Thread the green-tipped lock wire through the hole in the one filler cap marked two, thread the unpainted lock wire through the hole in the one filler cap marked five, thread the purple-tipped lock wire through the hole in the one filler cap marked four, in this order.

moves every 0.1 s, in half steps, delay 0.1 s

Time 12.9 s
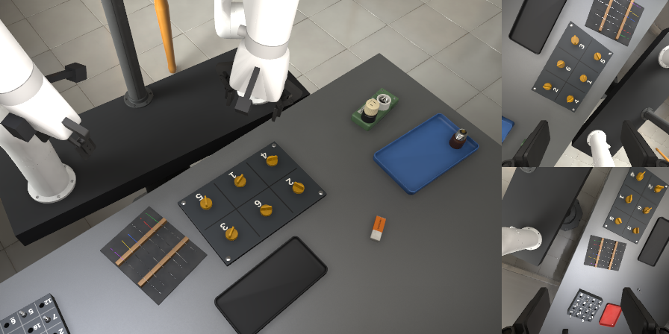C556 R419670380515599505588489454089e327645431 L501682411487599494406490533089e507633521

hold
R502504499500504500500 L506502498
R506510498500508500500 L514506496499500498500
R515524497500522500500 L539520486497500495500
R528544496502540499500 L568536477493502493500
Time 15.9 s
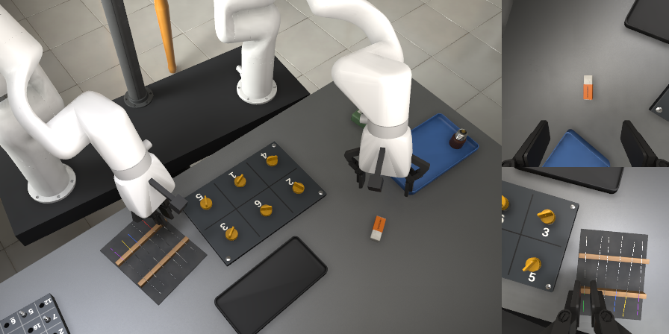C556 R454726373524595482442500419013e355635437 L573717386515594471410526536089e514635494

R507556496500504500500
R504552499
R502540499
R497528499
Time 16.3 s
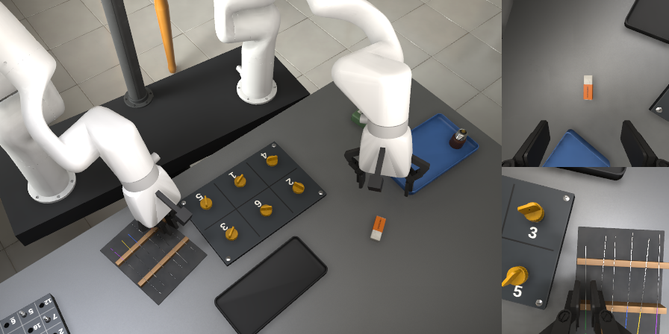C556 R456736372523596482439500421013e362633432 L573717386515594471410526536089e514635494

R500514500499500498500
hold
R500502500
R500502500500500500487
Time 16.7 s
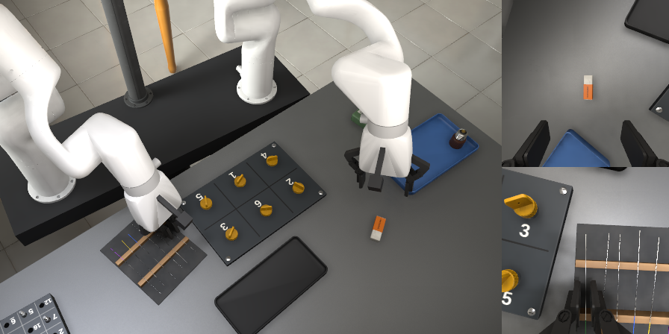C556 R455740372524595482439500421013e364633431 L573717386515594471410526536089e514635494

hold
hold
hold
hold
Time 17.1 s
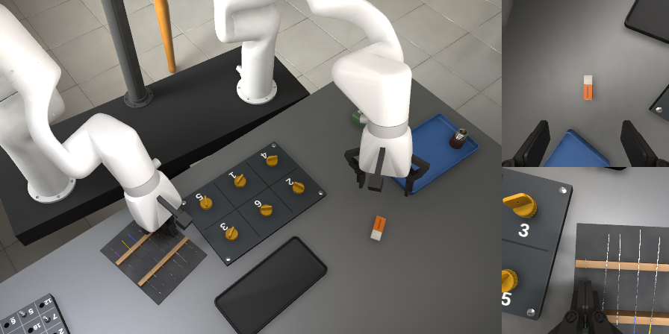C556 R455740372524595482439500421001e364633431 L573717386515594471410526536089e514635494

hold
R500490500
R500476500
R503452501500498500500
R508440502500494500500
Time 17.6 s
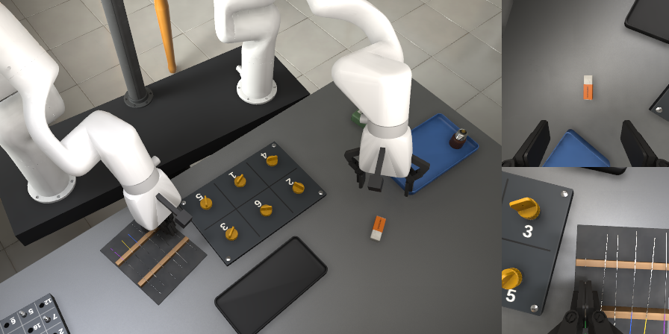C556 R455737372524595482439500421001e363633432 L573717386515594471410526536089e514635494

R528444503499480503500
R548466507499464506500
R569484510500448507500
R581494514499438506500
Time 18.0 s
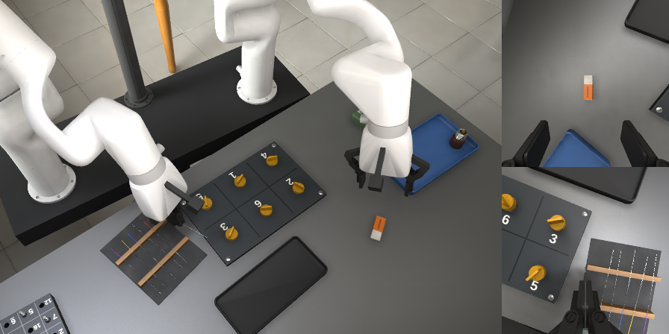C556 R462728373525596485454498411001e361633432 L573717386515594471410526536089e514635494

R588500514498432504500
R589502516497430502500
R588500514496432501500
R586500515496434501500
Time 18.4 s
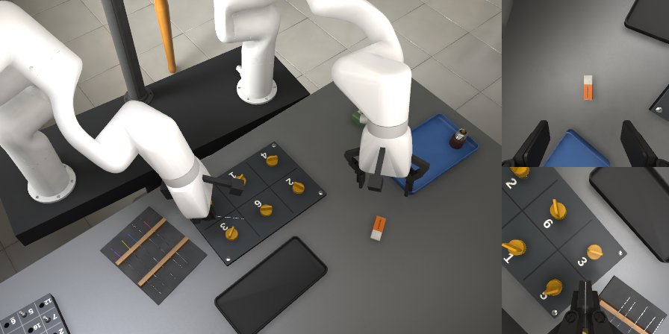C556 R480728376526596495499495400001e373633422 L573717386515594471410526536089e514635494

R586500515496432498500
R589500516497432495500
R588498514496432493500
R586500515495432492500
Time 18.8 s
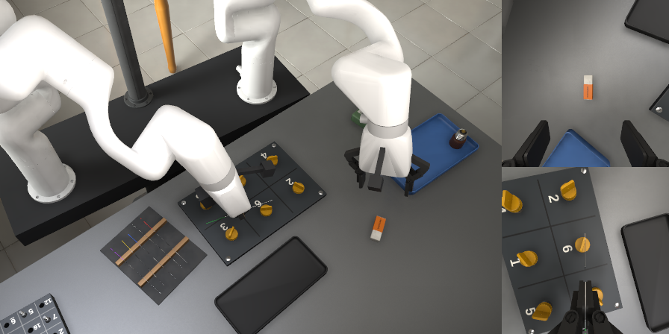C556 R497727379527596505545492411001e386636414 L573717386515594471410526536089e514635494

R584500514495436489500
R579504511495440489500
R562514510496454491500
R540526507498470494500
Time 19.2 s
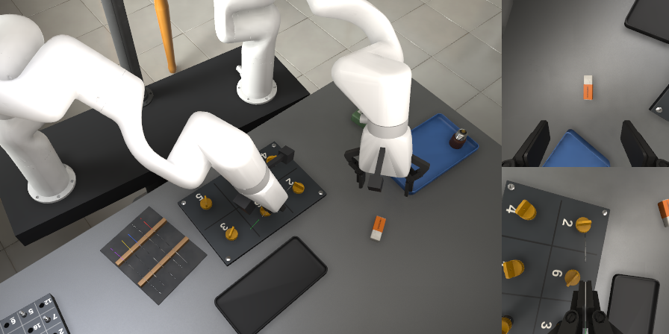C556 R514728382529595514578486439001e398641406 L573717386515594471410526536089e514635494

R518538502499486496500
R507540500
R498532501
R499518498500500500500
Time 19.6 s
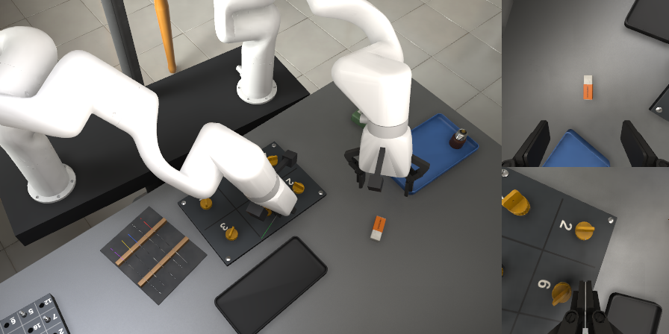C556 R517735382529594517583484447001e403645403 L573717386515594471410526536089e514635494

R500508500
hold
R500500500
hold
hold
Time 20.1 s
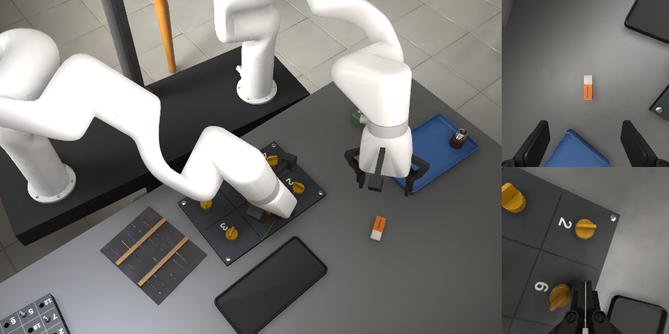C556 R517737382529594517583484447001e404646402 L573717386515594471410526536089e514635494

R501498502
R504498502
R506498506
R504500507
R504500507
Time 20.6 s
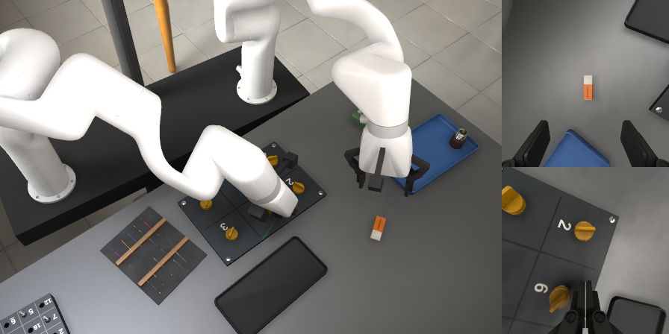C556 R518737383529594517583484447001e404646402 L573717386515594471410526536089e514635494

R504498507
R503500505
hold
hold
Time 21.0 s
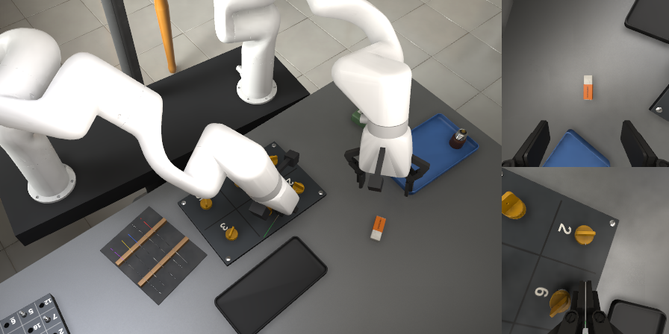C556 R519736384529594517583484447001e405646403 L573717386515594471410526536089e514635494

hold
R504500507
R510500515
R518500527
R521500532
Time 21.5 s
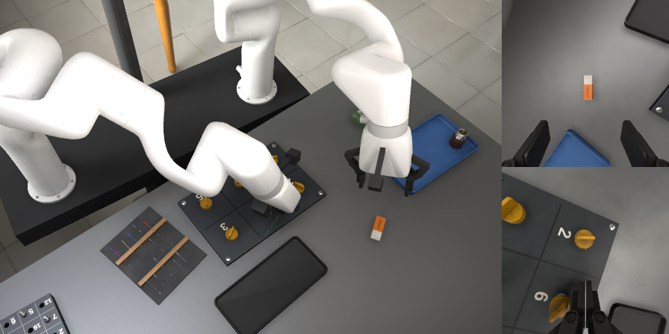C556 R520736386529594517583484447001e405647403 L573717386515594471410526536089e514635494

R521502536
R520502535
R520500530
R516500521
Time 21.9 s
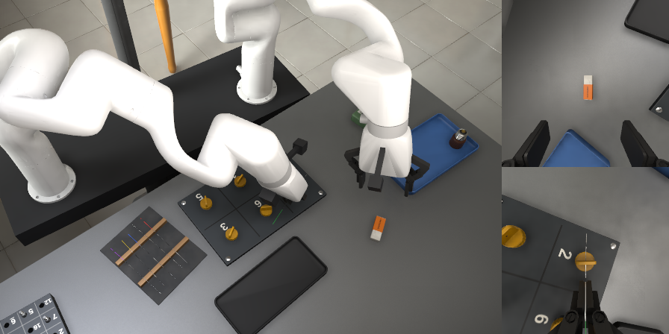C556 R524737393529594517583484447001e408648404 L573717386515594471410526536089e514635494

R508502512
hold
hold
hold
R500500500500500500511
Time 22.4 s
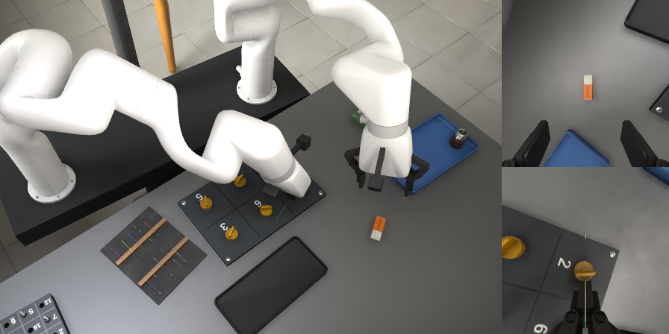C556 R526737395529594517583484447001e409649405 L573717386515594471410526536089e514635494

hold
hold
hold
hold
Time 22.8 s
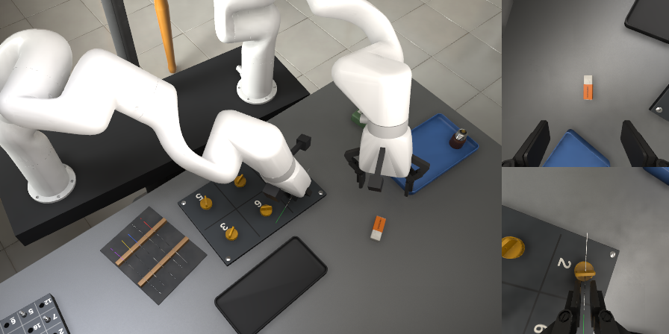C556 R526737395529594517583484447012e409649405 L573717386515594471410526536089e514635494

hold
hold
hold
R500490500
R497478499
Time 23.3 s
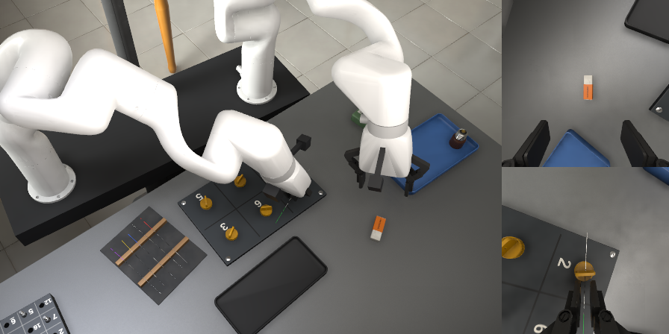C556 R526737395529594517583484447012e409649405 L573717386515594471410526536089e514635494

R496460498500502500500
R488454496501508502500 L497500499
R465462487502522503500 L491502497
R436478475503538508500 L476504489499502503500
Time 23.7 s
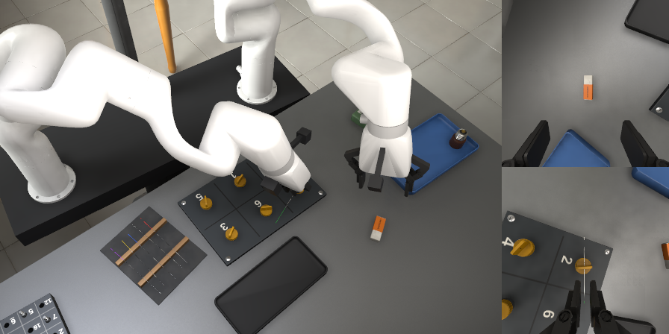C556 R524729394530594516581484444012e406646406 L573717386515594471410525536089e514635494

R408496465504554509500 L443508475500504507500
R393500460507564510500 L411514463499506513500
R384500459505568508500 L382518451499508517500
R385500456504568507500 L374522446500508519500
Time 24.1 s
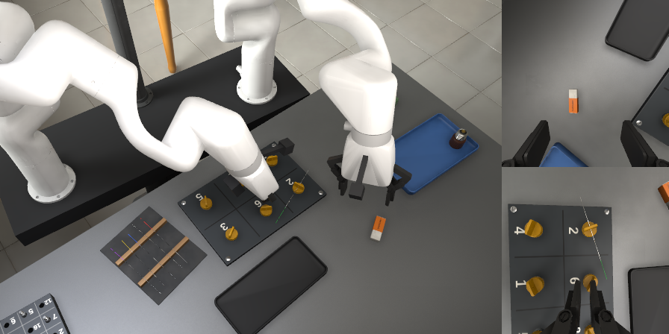C556 R506727387529595508554491417012e394639411 L559719380508595470410520539089e513635493

R385502460504568507500 L371522446500508519500
R386500458505570504500 L367518444498508518500
R385500456504570502500 L377520447498508518500
R383500457503570501500 L391518454497506517500
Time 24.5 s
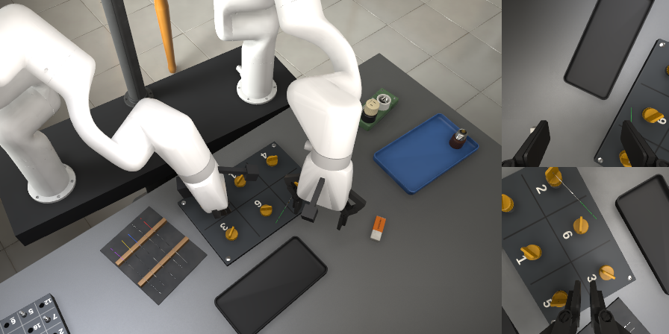C556 R482727379527596498509495401012e377633419 L533723369494595470410509544089e511636487

R384502459504570499500 L424512468498504511500
R386502458505568497500 L457506483499502506500
R393502460502564496500 L487502492499502503500
R406504466502556496500 L494502499499502503500
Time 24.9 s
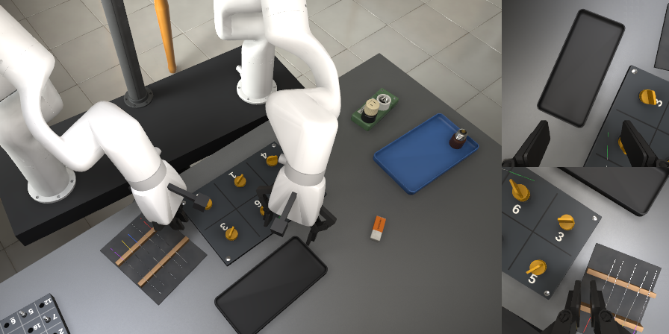C556 R459728370526596488461498408012e362633429 L520726364488594469411503546089e510638482

R434504476501540497500 L500498500
R464502485502524499500
R488500496
hold
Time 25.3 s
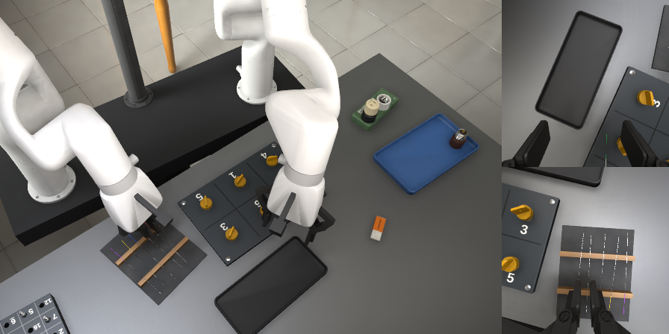C556 R447728366524595482439500420012e354635437 L520726364486594469411502546089e510638482

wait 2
L500500500
hold
R502504496500502500500
R504512492500504500500
R508526490500506500500
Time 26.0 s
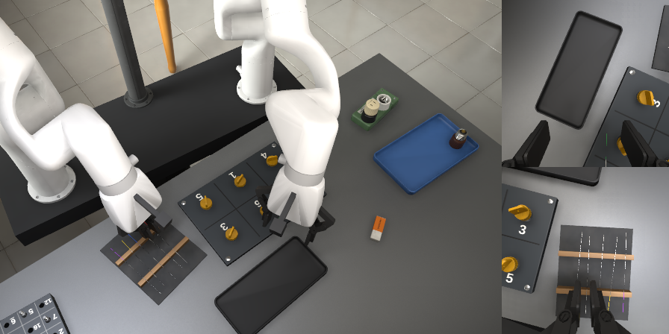C556 R447728366523596482439500421012e355635437 L520726364486594469411502546089e510638482

R510540489499506498500
R506548491500506500500
R501548494
R502534499
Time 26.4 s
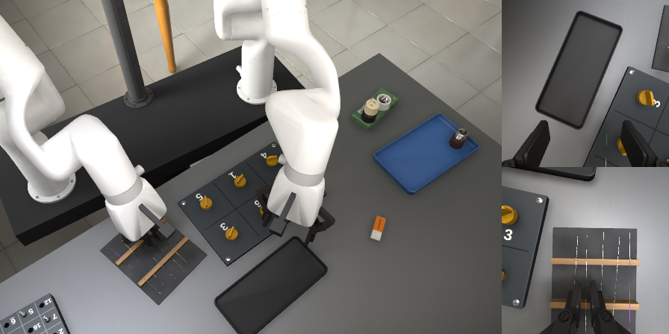C556 R449735364523596482436500423012e360633433 L520726364486594469411502546089e510638482

R498522501
hold
hold
hold
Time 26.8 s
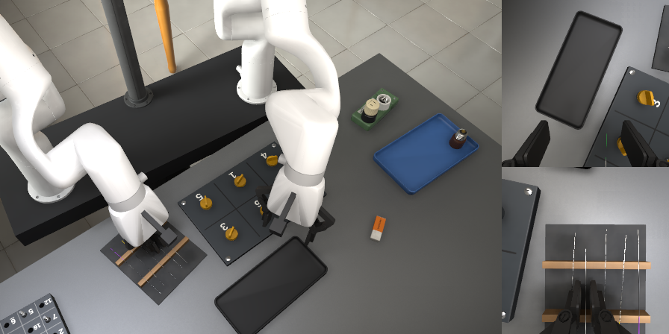C556 R449740364523596481436500423012e363633430 L520726364486594469411502546089e510638482

R502500499499500498488
hold
R500500500500500500500
hold
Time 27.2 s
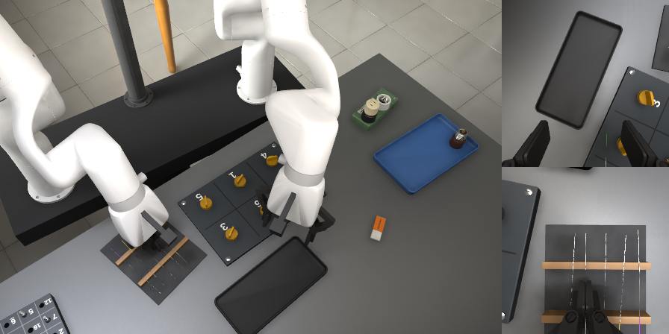C556 R449740363523595481436500423001e363633430 L520726364486594469411502546089e510638482

hold
hold
R500490500
R500478500
R501454502500498500500
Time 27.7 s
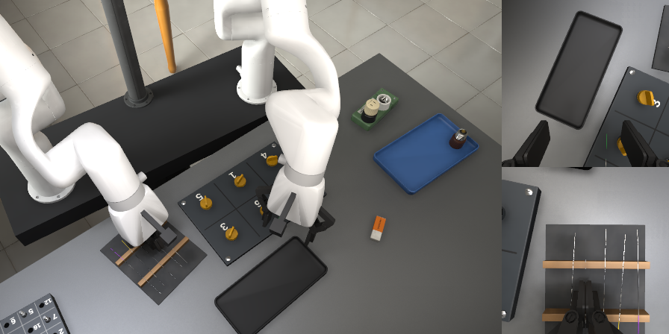C556 R449739363523595481436500424001e362633430 L520726364486594469411502546089e510638482

R502440506498494501500
R504442517498482501500
R504464531499466503500
R506484542499452506500
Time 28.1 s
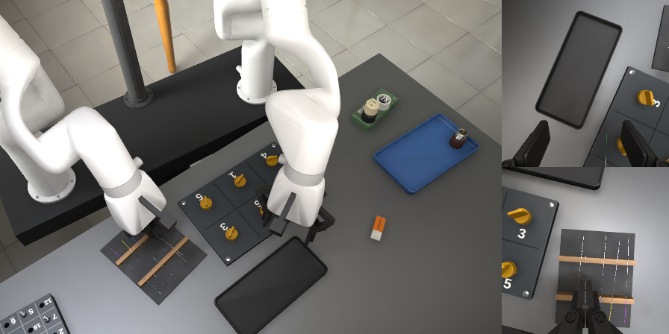C556 R449729366524595482443499418001e357634435 L520726364486594469411502546089e510638482

R508494552496444505500
R508502557495440503500
R508502557496440501500
R511500553494442499500
